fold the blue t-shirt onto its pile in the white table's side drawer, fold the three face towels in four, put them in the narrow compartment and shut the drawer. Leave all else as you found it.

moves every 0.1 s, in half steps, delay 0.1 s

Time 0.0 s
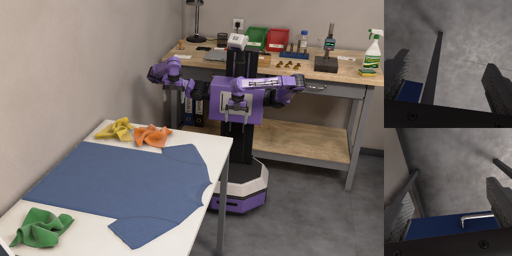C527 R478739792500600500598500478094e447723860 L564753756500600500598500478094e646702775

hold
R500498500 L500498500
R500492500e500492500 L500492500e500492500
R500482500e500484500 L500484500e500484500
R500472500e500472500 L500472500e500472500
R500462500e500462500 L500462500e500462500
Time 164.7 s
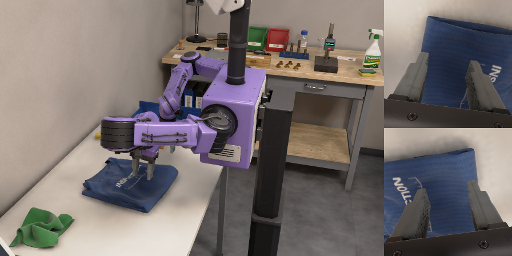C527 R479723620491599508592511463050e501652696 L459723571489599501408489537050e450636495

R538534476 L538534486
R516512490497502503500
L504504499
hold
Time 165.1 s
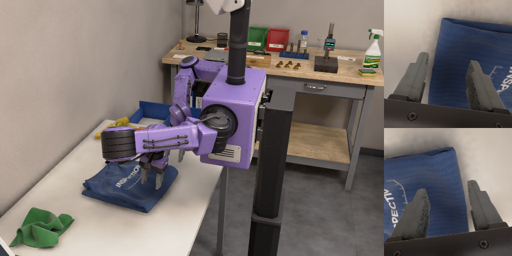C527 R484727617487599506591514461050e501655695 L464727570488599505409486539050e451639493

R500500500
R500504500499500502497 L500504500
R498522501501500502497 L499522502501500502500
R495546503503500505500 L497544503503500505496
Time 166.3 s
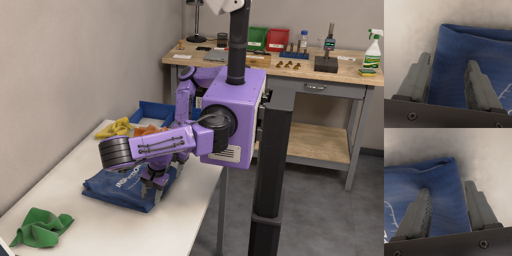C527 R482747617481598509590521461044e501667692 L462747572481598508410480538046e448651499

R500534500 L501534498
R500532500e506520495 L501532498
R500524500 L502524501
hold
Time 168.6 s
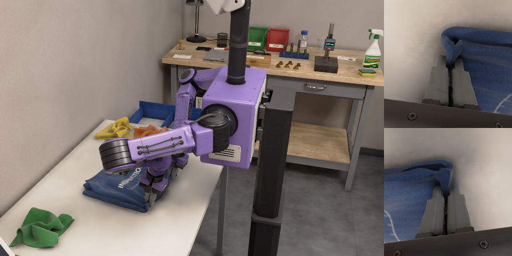C527 R480752618481598509590521461008e501669691 L461752572481598508410479538008e448654501

R494504505 L494504500
R493504504 L494504500
hold
hold
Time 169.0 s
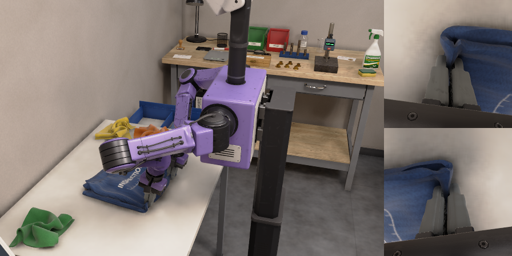C527 R480752618480598509590521461008e501669692 L460752573481598508410479538008e448653501

hold
hold
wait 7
R495486503 L498486501e502496494
R493468504 L493470504e502488492
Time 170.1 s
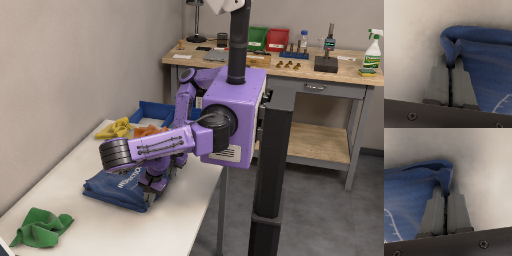C527 R480752619480598509590521461008e501669692 L460751573481598508410479538008e448653501

R488452505 L490454505
R488444507 L488446507
R481436509499498498500e502462513 L481436509
R471428512e506460516 L476428512499498498500
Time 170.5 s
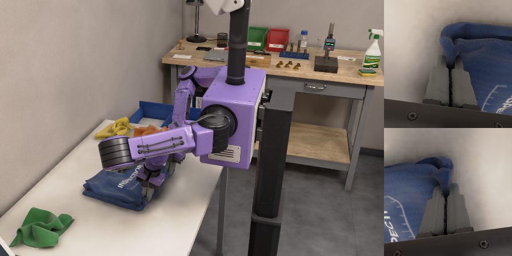C527 R477744619480598508590521462007e501664694 L458744573481598508410479538008e448649499

R464422514 L466422515
R460420515499498498500 L464420516
R457418516 L462418516499498498500
R457418516499498498500e507452512 L462418516e508456488
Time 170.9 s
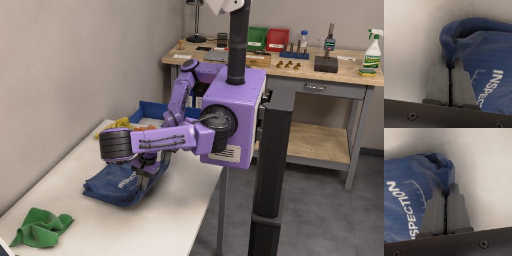C527 R472732622482598507591520462007e502657696 L453732576482598507409480537008e449641498

R457418516499498498500e507456511 L462418516499498498500
R459418517e508460509 L462418516499498498500
R459418517501498498500 L462418516499498498500
R459418517501498498500 L462416516499498498500
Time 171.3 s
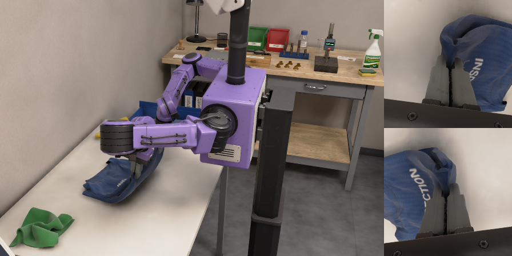C527 R465720624483598507591518463007e503650698 L447720578483598507409482536008e450635497

R459412517499496498500 L464412514499496498500
R459406517499496496500e507454504 L468408516499496496500e510460501
R461404518499496496500e508454502 L470404516499496496500e511458503
R463402518499496496500e506456500 L470402516499496496500e511462503
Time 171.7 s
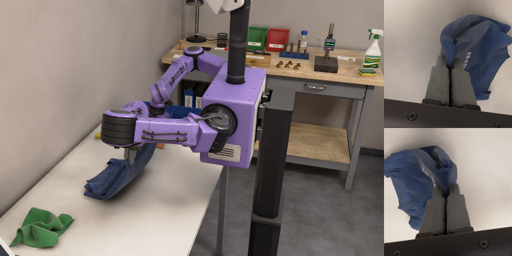C527 R459706627484599506592517465007e504643699 L442706580485599506408484535008e451628497

R464402516499494498500e504454499 L471402514499496498500e512458508
R463400518499494498500e505454497 L471400514499496498500e512458510
R464400516499494498500e502456494 L471402514499494498500e511458512
R466402517e500456492 L473402515499494498500e512458514
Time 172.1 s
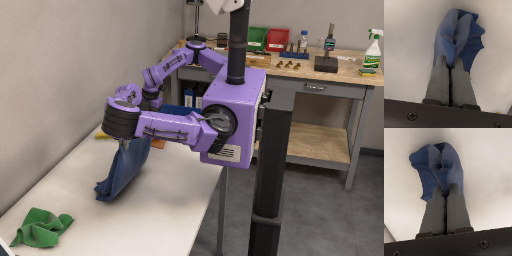C527 R454691630486599505593515467007e505636699 L437691582486599505407485533008e453622497

R475408513501496498500e503458490 L482408511e513462512
R484412510501496498500e505458491 L493412508498496499500e514462508
R496418505e506460493 L503418503
R501420502500496500500 L508420502500496500500
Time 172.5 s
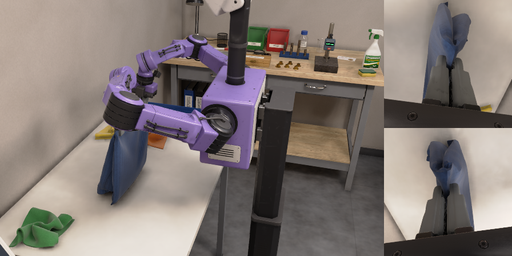C527 R450679631487599504594514469007e506631698 L435679584487599504406486531008e455617499

R503420503 L508420500
R503422505500496500500 L508422502500496500500
R503420505 L508422502
R503426503500496500500e509466490 L508426502500496500500
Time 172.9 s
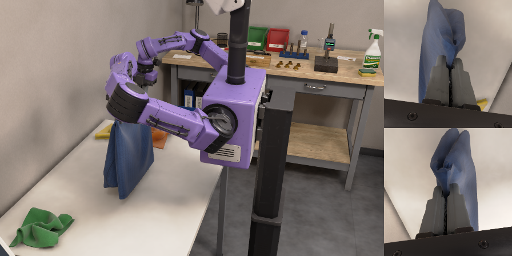C527 R451666632487599504595514471007e508623697 L436666584487599504405486529008e458610499

R501444502 L508444502
R502468501
R500486500
hold
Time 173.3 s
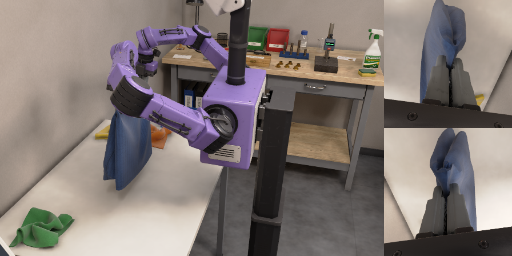C527 R451659632486599504595514472007e509620696 L437659585487599504405486528008e460607500

hold
hold
hold
hold
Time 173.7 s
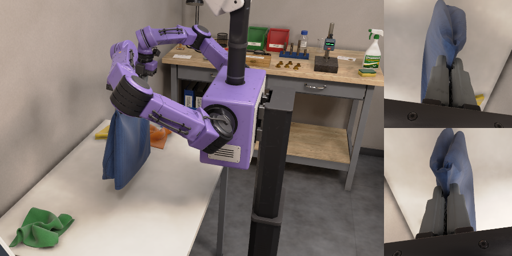C527 R451659632486599504595514472007e508620696 L437659585487599504405486528008e460607500

hold
hold
hold
hold
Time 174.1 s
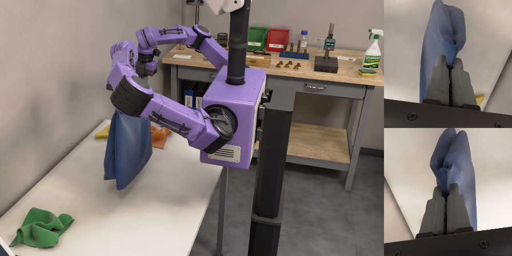C527 R451659632486599504595514472007e508620696 L437659585487599504405486528008e460607500

hold
hold
hold
hold
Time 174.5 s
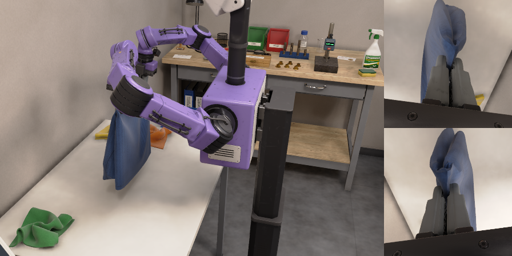C527 R451659632486599504595514472007e508620696 L437659585487599504405486528008e460607500

hold
hold
hold
hold
hold
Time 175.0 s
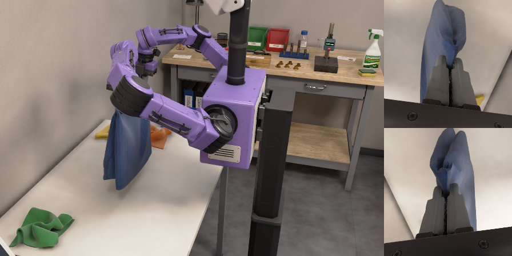C527 R451659632486599504595514472007e508620696 L437659585487599504405486528008e460607500

hold
B492500500
B478500500
B462500500
B449500500
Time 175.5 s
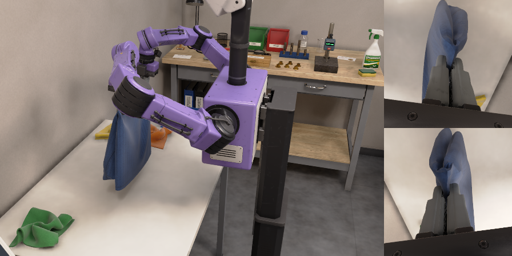C527 R456659631487599503595513472007e516620694 L442660583488599504405487528008e467607498

B441500501
L509494497 B440500501
B445500501
B456500500
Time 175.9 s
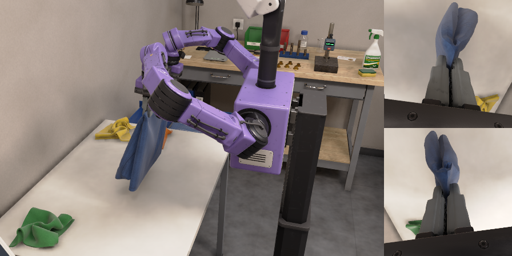C527 R481658623486599504595515472007e537620687 L467658576486599504405486528008e490607491

B471500500
B488500501
B497500504
B498500510
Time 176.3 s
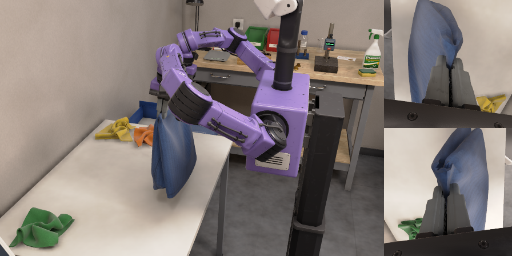C527 R488658621486599504595515472007e544620685 L474658573486599504405486527008e497607489

B495500517
B492500524
B489500530
R506496495 B486500536
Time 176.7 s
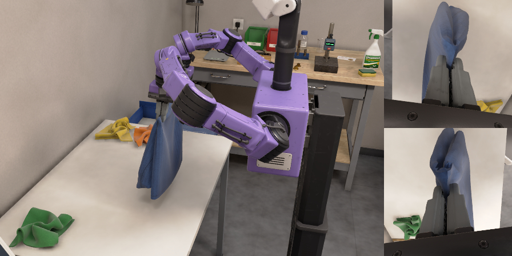C527 R487659615486599503597514478007e540620682 L476659566487599503403486522008e505607483

L501500498 B485499543
B483499549
B481499555
B478499559
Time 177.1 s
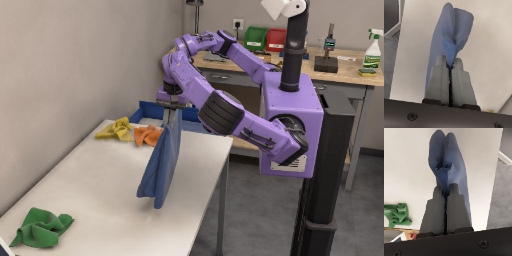C527 R487659602486599501598514489007e534620676 L482659553487599502402486511008e518607475

R505498497 L505498497 B476499564
B475498569
L502498499 B474498574
B472498578
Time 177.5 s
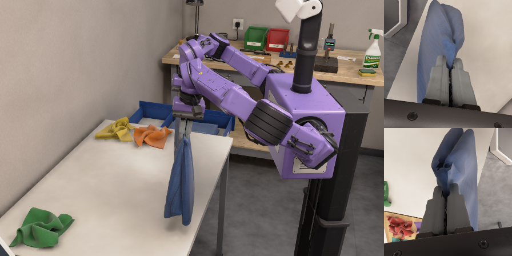C527 R493658582486599499599514507007e526620664 L496659532486599499401486493007e544607463

B470498580
R502498501 B469498584
B469497587
L504498501 B468497589
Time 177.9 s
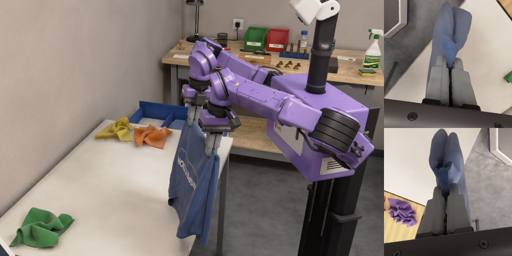C527 R505659556487599495594514532007e516620641 L521659508487599496406486468007e589607453

B467497591
B466497591
B466497593
B466497593
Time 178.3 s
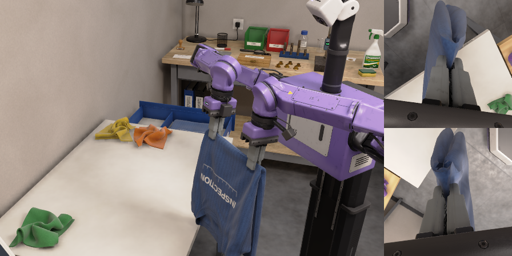C527 R524659533488599492583514555007e513620618 L552659492488599493417486445007e632607456

B467497593
B467497592
B467497591
B467497589
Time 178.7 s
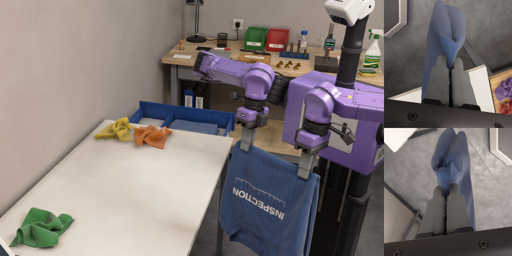C527 R545659518490599490568514572007e514620601 L581659484490599490432486428007e663607465

R501498502 B468497588
R501498502 B469497585
B470497582
B471497578
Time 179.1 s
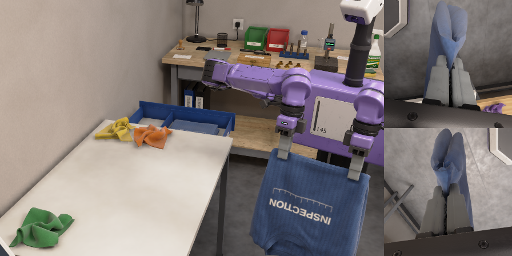C527 R574658507494599487546514587007e523620576 L618659484493599488454486412007e706607491

B473497574
B475497569
B476498565
R498500501 B478498560
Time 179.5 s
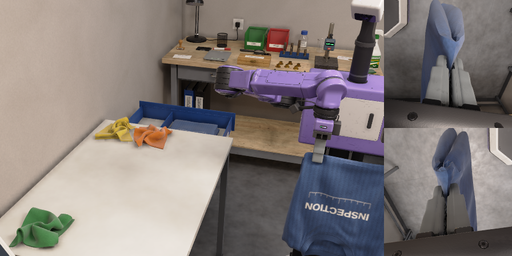C527 R595658504496599487530514594007e531620565 L642659490495599487470486406007e724607509

B480498556
B482498551
L496500499 B483498545
B486498539
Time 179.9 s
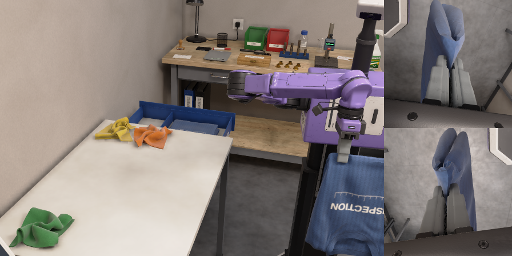C527 R613659505498599486514514598007e542620553 L663659499498599486486486402007e743607534

B488499533
B491499527
R496500499 B493499521
B496499515
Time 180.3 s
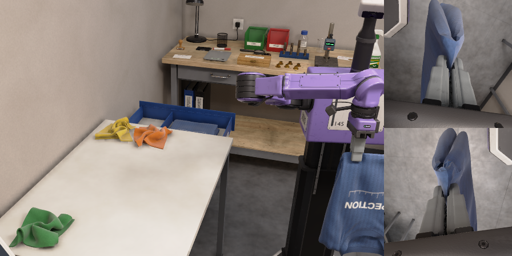C527 R622658507499599486506514599007e547620549 L671659504499599486494486401007e748607545

L498500499 B498499509
hold
R498500499
hold
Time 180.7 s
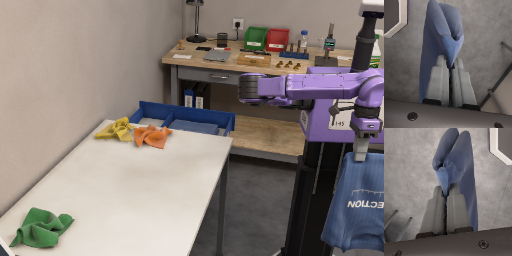C527 R623659507500599486505514599007e548620548 L672659504499599486495486401007e749607547

hold
hold
hold
hold
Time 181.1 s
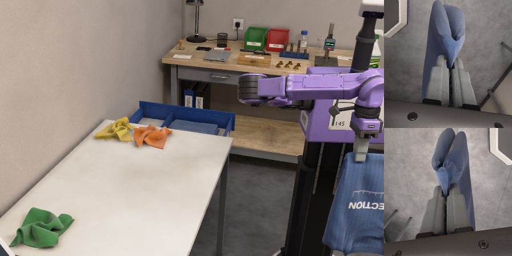C527 R623659507500599486505514599007e548620548 L673659505499599486495486401007e749607547

hold
B500500500
hold
hold
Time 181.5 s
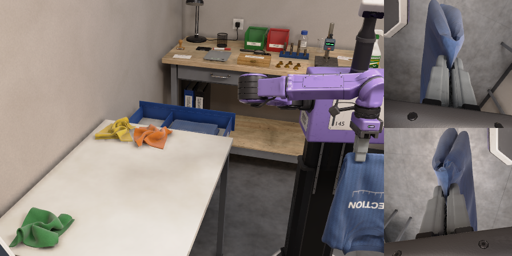C527 R623659507500599486505514599007e548620548 L673659504499599486495486401007e749607547

hold
B499500500
B495500501
B489500503
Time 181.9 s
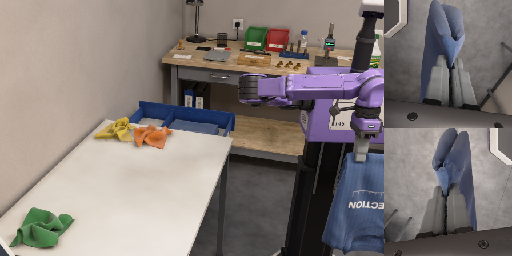C527 R623659507500599486505514599007e548620548 L673659505499599486495486401007e749607548

B482500503
B476500502
B470500502
B465500503
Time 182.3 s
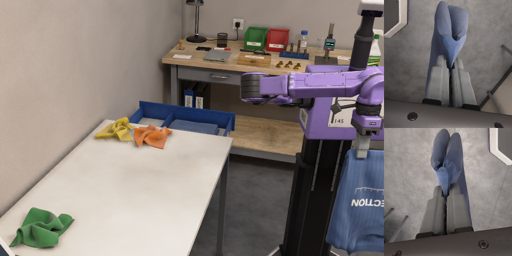C527 R627659515500599486502514599007e550620554 L676659514499599486498486401007e752607560

B459500504
B454501506
B448501508
B444501511
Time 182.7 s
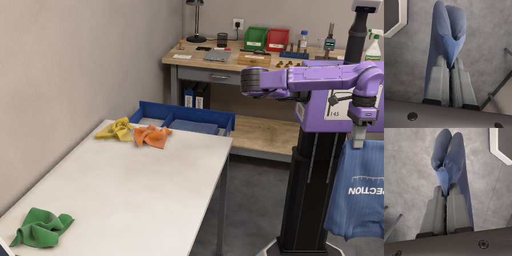C527 R629659532500599486499514599007e552620569 L679659532500599487501487401007e753607580

B439500514
B435500516
B431500518
B429500519
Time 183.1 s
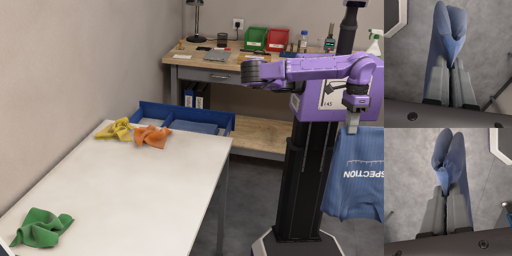C527 R633659557501599486495514599007e554620590 L683659559500599486505486401007e755607610

B426500521
B424500522
B421499523
B420499524
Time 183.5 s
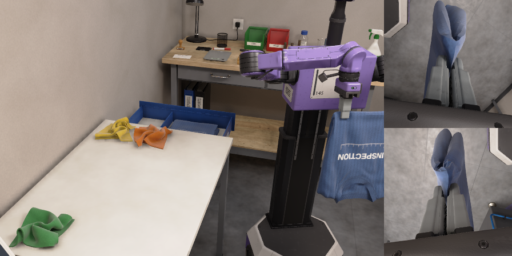C527 R637659586502599486490514598007e556620615 L686659591501599486511486402007e755607646

B419499523
B419499522
B419499524
R500500500 L500500500 B420499523
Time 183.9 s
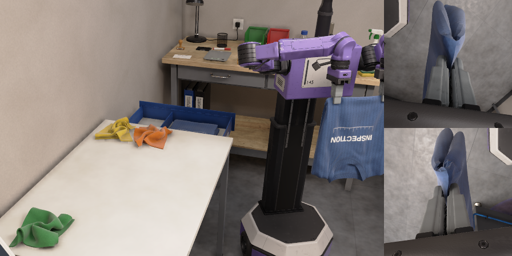C527 R639659618503599486484514598007e557620641 L688659626502599486517486402007e754607684

B421499523
B422499523
B424498522
B427499520
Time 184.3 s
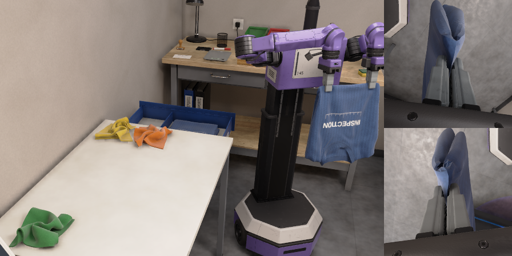C527 R640659648503599486478514596007e556620667 L688659659503599487523486404007e750607722

B430499519
R497500497 L497500497 B433499517
L497500497 B437499519
B441499516
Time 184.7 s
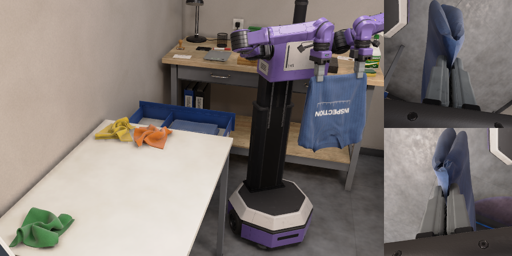C527 R638659671504599486473514595007e554620684 L686659685504599487527486405007e746607746

B446499515
B451499513
B456499511
B461500510
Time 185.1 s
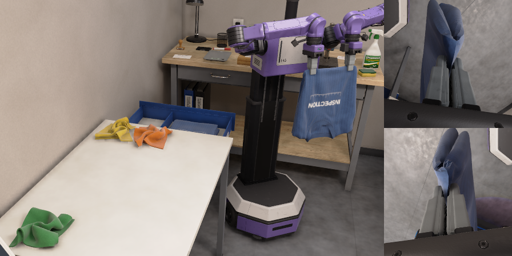C527 R636658694505599486469514594007e551620705 L684659710504599487531486406007e740607777

B467500508
B473500507
B479500507
B486500505
